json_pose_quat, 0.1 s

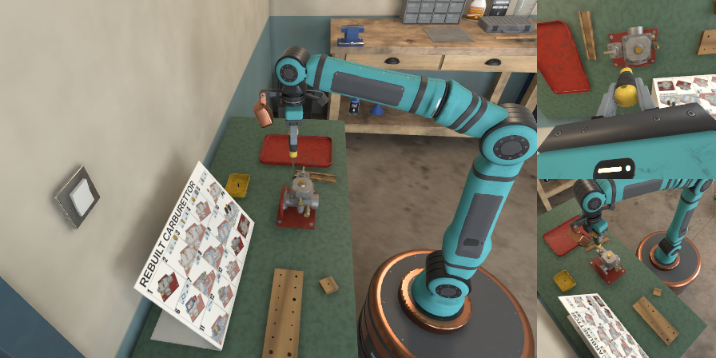R 635 50 287, 0 0 -100, -40 92 0, 31. Camera 338 846 871, 33 -67 -66, -91 -41 -4
{"arm": {"position": [0.635, 0.050, 0.287], "rotation": [0.002, 0.202, -0.979, 0.002], "gripper": 0.031}}

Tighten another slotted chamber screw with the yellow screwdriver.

{"arm": {"position": [0.635, 0.050, 0.286], "rotation": [0.003, 0.007, -1.000, 0.001], "gripper": 0.022}}
